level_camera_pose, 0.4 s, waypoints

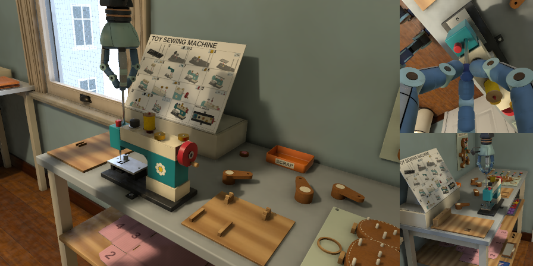R -191 182 782, 0 100 0, 98 0 -19, 10, tips 0 -12 146, 11 6 146, -12 7 146. Base. Camera 435, 2 37 93, 100 -5 0
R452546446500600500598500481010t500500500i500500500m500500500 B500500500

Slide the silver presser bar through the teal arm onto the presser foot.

R452556446500600500598500481000t500509495i489494493m511494494
